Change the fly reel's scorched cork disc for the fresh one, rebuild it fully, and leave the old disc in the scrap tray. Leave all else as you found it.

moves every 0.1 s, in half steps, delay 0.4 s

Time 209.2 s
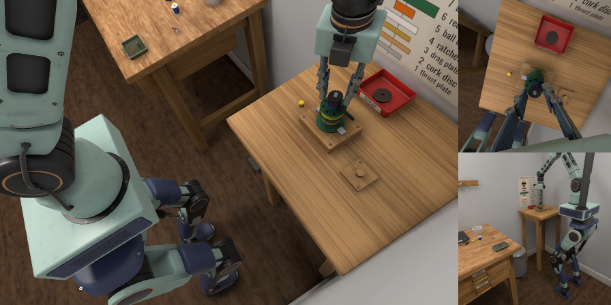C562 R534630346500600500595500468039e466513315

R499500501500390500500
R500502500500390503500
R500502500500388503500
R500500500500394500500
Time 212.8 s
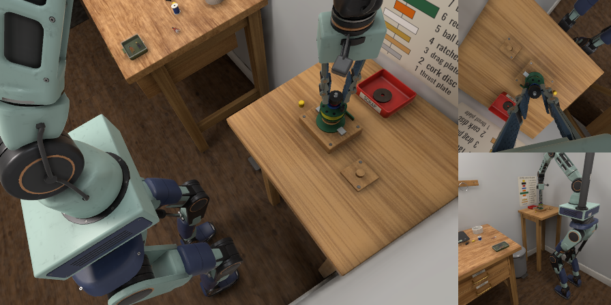C562 R534631346500600500401500515029e459516335

R500498500500534500500
hold
hold
hold
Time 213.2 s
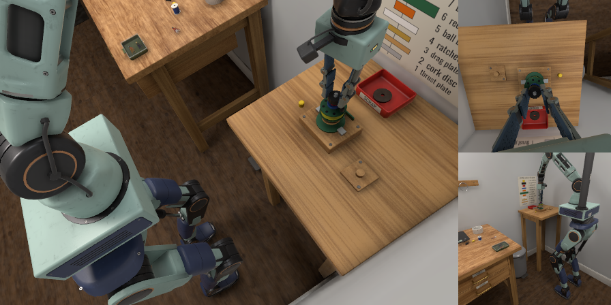C562 R534631346500600500435500576029e456519342

hold
hold
R500496500
hold
R500496500500500500500
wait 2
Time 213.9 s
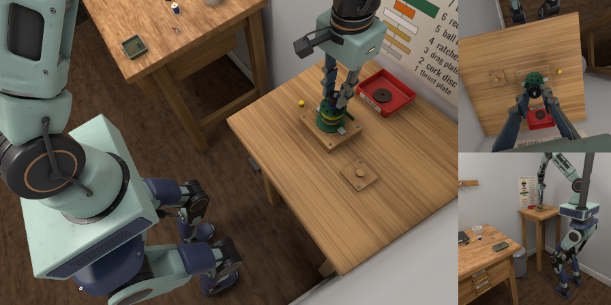C562 R534631346500600500443500582029e456519343

R500496500500476500510
R500496500500450500509
R500498500501422501500
R500502500500400503500
R500502500500392500500
R500500500500390500500
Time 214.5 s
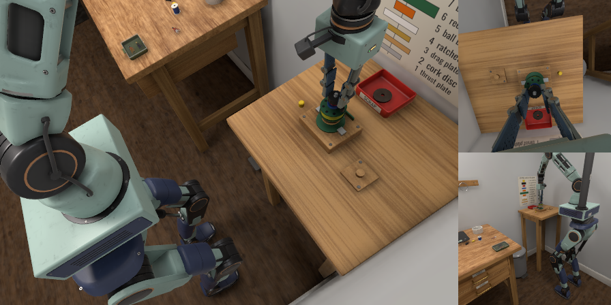C562 R534631347500600500433501574034e456519343

R499500499500388500500
R500500500501388501500
R500500500501390501500
R500500500500388500500
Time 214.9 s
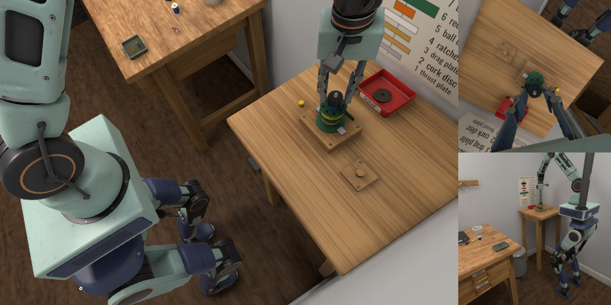C562 R534631347500600500401500511038e458517337

R500500500500388500500
R500500500500388500500
R500500500501390501500
R500500500500390503500
